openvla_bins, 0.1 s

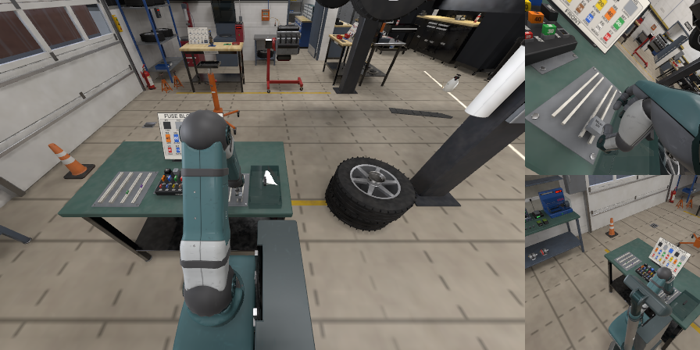R -129 76 935, 0 69 73, 1 -73 69, 21, tips 17 22 106, 17 72 108, 6 43 74. Base. Head -90 47. Camera 817, 0 -69 -73

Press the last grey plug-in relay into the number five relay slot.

129 134 135 128 128 128 56 128 128 128 128 128 128 128 128 128 128 128 128 128 128
